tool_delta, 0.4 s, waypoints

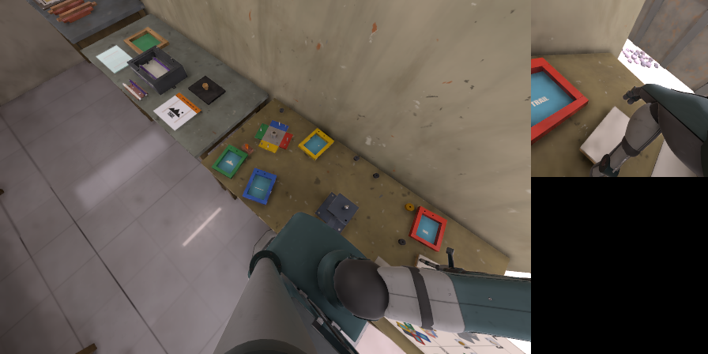R 745 852 -85, 5 97 23, 93 4 -36, 96, tips 15 -24 116, 21 118 117, 4 118 118. Base. Camera 1702, 0 93 36, 100 0 0

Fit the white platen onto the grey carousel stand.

R499501502498502502500t500500500i500499501m500501500 B500500500
